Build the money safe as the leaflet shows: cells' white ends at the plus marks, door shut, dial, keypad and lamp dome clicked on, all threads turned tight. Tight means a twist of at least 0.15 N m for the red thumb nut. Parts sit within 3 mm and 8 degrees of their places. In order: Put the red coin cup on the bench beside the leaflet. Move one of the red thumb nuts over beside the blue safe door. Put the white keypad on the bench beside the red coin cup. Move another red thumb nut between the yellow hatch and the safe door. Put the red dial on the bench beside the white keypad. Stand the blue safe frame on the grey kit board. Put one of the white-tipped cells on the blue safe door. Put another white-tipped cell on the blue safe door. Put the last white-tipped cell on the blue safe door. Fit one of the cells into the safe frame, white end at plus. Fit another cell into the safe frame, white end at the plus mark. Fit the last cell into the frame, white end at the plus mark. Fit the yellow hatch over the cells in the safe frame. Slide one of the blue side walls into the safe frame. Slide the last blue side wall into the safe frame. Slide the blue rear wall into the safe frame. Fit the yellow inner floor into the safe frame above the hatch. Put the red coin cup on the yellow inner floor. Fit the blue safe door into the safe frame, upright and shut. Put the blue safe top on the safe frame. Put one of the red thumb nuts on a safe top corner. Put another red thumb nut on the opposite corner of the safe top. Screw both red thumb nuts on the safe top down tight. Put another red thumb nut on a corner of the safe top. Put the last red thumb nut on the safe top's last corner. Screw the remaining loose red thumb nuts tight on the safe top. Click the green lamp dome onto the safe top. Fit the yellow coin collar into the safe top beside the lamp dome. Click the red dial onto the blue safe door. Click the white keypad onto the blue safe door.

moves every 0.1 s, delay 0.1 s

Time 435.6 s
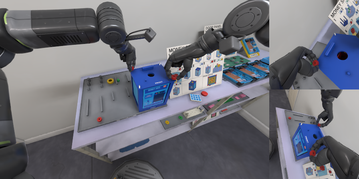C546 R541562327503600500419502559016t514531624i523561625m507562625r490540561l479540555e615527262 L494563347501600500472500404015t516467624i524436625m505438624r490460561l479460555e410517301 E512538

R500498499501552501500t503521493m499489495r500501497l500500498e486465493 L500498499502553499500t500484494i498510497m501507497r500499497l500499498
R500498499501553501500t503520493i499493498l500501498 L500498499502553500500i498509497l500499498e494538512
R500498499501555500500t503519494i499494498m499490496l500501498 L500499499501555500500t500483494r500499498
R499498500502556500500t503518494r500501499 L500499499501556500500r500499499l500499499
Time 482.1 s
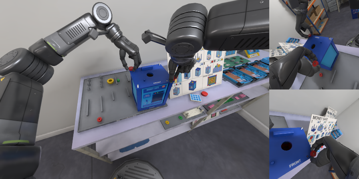C546 R539564328502600501561498580020t511528624i525561625m505565626r489543556l478542551e591503267 L493564349502600501404501530020t523470624i524435626m506436625r490457556l478458551e415538312 E512538

Rt503498501i499507501r501497505l500499503 Lt494503501m500496500r500503505l501503504
Rt503500501i499507501m501501500r500498506l500499504 Lt495501500i500498499r500502506l500501503
Rl500500502 Lt497500500m501500500l500500502
Rt501501500i500505501r500500502l501498504 Lt498500500i500501500l500500502
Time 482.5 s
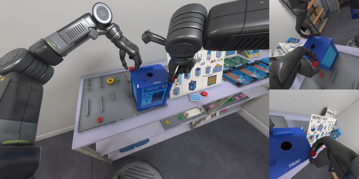C546 R539564328502600501561498579027t514525625i523567625m506568625r490540561l478541554e591503267 L493564349502600501405501530027t517474625i524431626m506432625r490460561l478460555e415538312 E512538

Ri500503501r500500502 Lm500501500r500500502
Rr500500502l501499503 L501498499r500500502l500500502
Ri500498500r500500502 Li500501500r500500502
Ri500497500r500500502 Lr500500502l501500502
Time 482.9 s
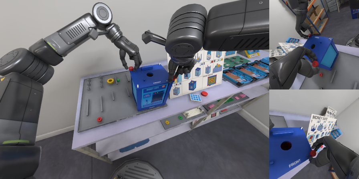C546 R539564328502600501561498579029t514526625i523571626m506568625r490540564l479539558e591503267 L493564349502600501405501530027t515474625i524432626m506433625r490460564l478460557e415538312 E512538

Ri500497500
Rt501501500
L501499499l500501501
Ri501498499
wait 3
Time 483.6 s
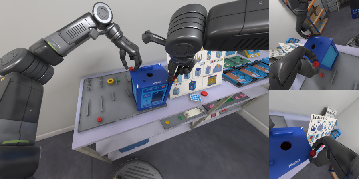C546 R539564328502600501561498579027t515526625i524568625m506568625r490540566l479539559e591503267 L494564349502600501404501530026t515474625i524432626m506433625r490460566l478461559e415538312 E512538

R500497499500482500500e514503492 L500499498500483500500
R500496498499465500500 L501499498500465500500
R500496497499454500500t499500500i500497500 L500498498500454499500
R499497497500453500500e538524486 L501498498499454499500e476485485
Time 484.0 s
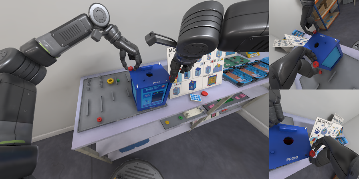C546 R540563327502600500529499596028t515526625i523571626m506568625r490540566l479539559e600506263 L494564349501600501400501493028t514476625i524433625m506433625r490460566l478461559e407536308 E512538

R498499499500452500500i500494499 L500499499499453499500
R497500499500455500500t500504499m500498500 L501499499500456499500i500503500m500502500
R497499500500469501500t501502499i501496500m500495500 L500499499500471499500i500505500m500505500
Rt500501500 L501499499500487499500i500505500
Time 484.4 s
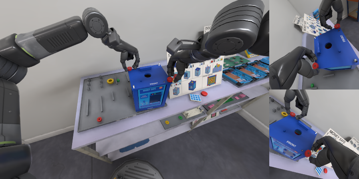C546 R540563328503600501478500598022t515528624i522563624m506567625r490540566l479539559e610514260 L494564349501600501417502445028t513478625i524435625m506434625r490460566l478461559e403531304 E512538

Rt500499500m500495500 Li500505500m500505500
Rt500498500i501497500m500495500 L499499500i500505500m500505500
Rt500499500i501497501m500495500 Li500505500m500505500
Rm500495500 Li500505500m500505500
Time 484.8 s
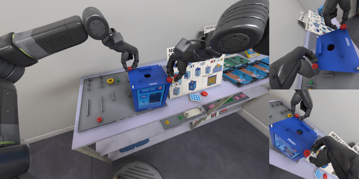C546 R540563328502600501472499596018t515527624i523560625m506560625r490540566l479539559e612516259 L494564349502600501420502440022t515478625i524441626m506440625r490460566l478461559e403530303 E512538

Ri501496500m500495500 Li500506500m500505500
Ri501495500m500495500 Li500506500m501500500
Ri501495500m500495500 Lt500494499i500501500m500501499
Ri500495500m500496500 Lt501481495i498505497m499507496r500500499l501499499
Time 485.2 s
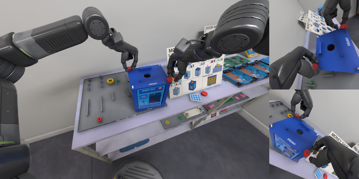C546 R540563328502600501472499596013t515526624i523554625m506554625r490540566l479539559e612516259 L494564349502600501420502440018t515478625i524447626m507443626r490460566l478461559e402530303 E512538

Rt501507499i500498499m500498499 Lt502469491i497510495m499513494r500500497l501500497
Rt502518496i499494497m499494496r500501498l500500498 Lt503463486i497513493m499517491l501500497
Rt503528491i498490495m499489494r500500497 Lr500500497l501500497
Rt503529487i497488494m499487492r500500497l501500497 Lt503465486m497520489r500500497l501500498
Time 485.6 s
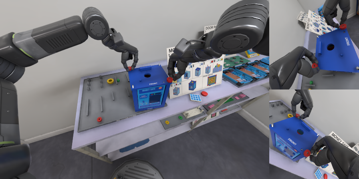C546 R540563328502600501472499596000t516537622i523548623m506548623r490540565l479539558e612516259 L494564349502600501420502440011t516473624i523452623m509442626r490460563l479461557e403530303 E512538

Rt502521491i497490496m499491495r500500497l501501497 Lt501471489i498506497l500500498
Rt501512495i498494498m499496498r500500497 Lt502469487i498507497m495522488r500500497l500500498
Rt499496503i501503502m501506504r500500504l500500504 Li498506498m496523488l500500498
Rt499498503i502504502 Lr500499497l500499498
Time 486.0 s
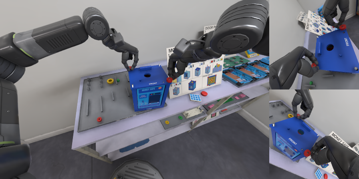C546 R539563328501600501472499596000t515541622i523548624m505545622r490540561l479540555e612516259 L494564349502600501420502440007t516470624i523455622m508441626r490460560l479461554e402530304 E512538

Rt499499502r500500504 Lt502470488i498504499m497524487l500499498
Rt500503500i501503501m500502501l500500501
R498500499t500501499i501502501 L498500500500500501500i499504498m497524486r500499498l500499499
R498501499500501500500t501512495i499496498m499494497r500500498l500500499
